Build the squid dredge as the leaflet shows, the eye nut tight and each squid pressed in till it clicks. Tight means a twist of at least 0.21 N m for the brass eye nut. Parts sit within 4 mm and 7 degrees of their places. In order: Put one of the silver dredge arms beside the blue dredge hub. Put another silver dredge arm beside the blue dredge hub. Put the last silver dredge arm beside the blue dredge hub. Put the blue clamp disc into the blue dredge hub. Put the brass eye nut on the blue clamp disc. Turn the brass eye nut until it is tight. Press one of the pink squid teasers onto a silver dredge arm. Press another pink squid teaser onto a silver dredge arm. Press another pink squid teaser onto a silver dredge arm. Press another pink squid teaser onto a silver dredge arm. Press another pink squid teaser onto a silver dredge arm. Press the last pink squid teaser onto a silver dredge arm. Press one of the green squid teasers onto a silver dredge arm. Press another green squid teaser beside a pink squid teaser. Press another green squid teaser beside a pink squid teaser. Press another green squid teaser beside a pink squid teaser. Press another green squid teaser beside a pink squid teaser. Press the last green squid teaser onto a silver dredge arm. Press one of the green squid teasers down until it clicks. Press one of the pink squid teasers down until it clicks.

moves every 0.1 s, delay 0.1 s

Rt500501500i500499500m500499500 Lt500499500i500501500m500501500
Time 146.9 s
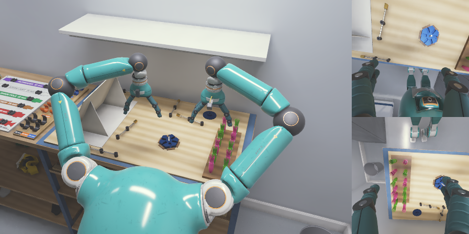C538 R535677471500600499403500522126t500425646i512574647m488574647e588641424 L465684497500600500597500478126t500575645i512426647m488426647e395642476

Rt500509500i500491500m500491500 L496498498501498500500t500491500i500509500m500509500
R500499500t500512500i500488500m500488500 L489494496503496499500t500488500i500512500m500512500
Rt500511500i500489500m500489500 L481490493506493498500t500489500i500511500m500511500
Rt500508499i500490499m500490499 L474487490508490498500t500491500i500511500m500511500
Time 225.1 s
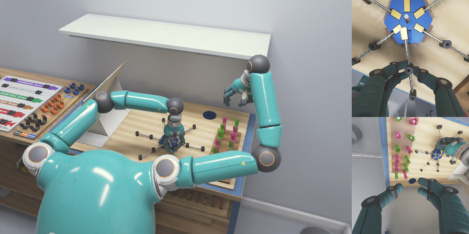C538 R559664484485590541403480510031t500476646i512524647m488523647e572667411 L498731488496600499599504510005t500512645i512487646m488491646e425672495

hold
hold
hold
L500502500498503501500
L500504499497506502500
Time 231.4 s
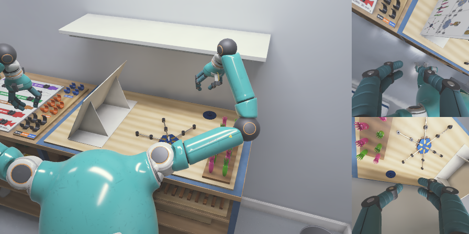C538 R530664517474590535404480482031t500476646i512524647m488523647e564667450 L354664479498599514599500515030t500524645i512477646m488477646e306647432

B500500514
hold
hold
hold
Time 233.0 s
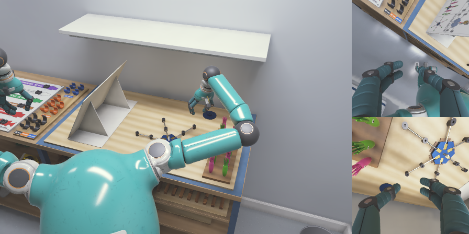C538 R529707527485596522403490477040t500471646i512527647m488527647e564672448 L350664475497599514598500520030t500524645i512477646m488477646e305647425

R523530546493501494500
R524522550492501494500
R524516551492501494500
R522512548493501495500
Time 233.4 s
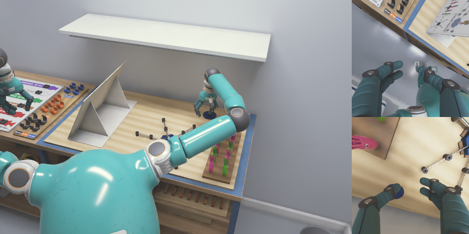C538 R539721546492599511402495479040t500471646i512528647m488527647e558670467 L350664475497599514598500520030t500524645i512477646m488477646e305647425

R519508542495501496500
R515505532496500496500
R511503523497500497500
R505501513
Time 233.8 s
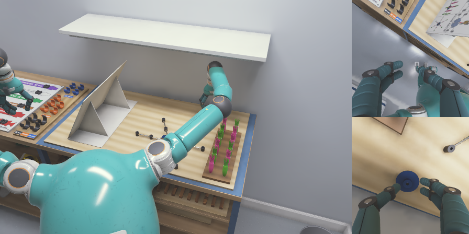C538 R548726564499600501402499480040t500471646i512527647m488527647e545672488 L350664475497599514598500520030t500524645i512477646m488477646e305647425

hold
R500499500
hold
hold
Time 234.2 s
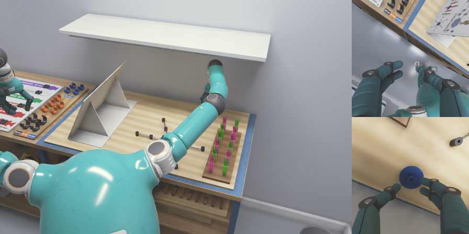C538 R549726567500600500402500480040t500471646i512527647m488527647e541673493 L350664475497599514598500520030t500524645i512477646m488477646e305647425

hold
R499508501
R498517502
R498523503
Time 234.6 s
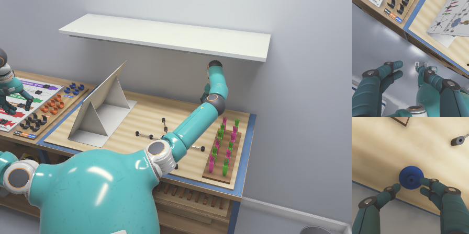C538 R549729567500600500402500480040t500471646i512527647m488527647e541674493 L350664475497599514598500520030t500524645i512477646m488477646e305647425

R498524502e500505502
R499521501
R500514500
R501507500
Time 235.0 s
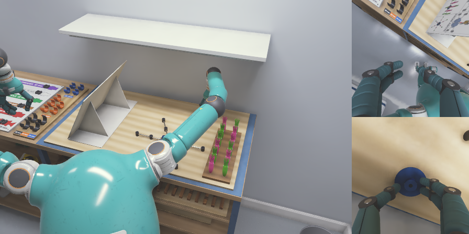C538 R548738568500600500402500480040t500471646i512527647m488527647e541676493 L350664475497599514598500520030t500524645i512477646m488477646e305647425

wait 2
Rt500505500i500496500m500496500
Rt500506500i500495500m500495500
Rm500495500
Rt500506500i500495500m500495500
